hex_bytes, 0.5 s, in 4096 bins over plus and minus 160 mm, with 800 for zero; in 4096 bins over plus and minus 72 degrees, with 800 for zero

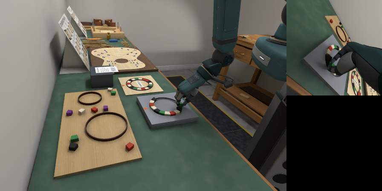R 183 382 593, -10 98 19, -93 -2 -36, 6, tips 15 31 124, 16 59 125, 6 44 65. Base. Camera 429, 3 51 86, 100 -6 0

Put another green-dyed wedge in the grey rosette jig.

7247C48357FE7BD7FAFFF800800800800800800800800800800800800
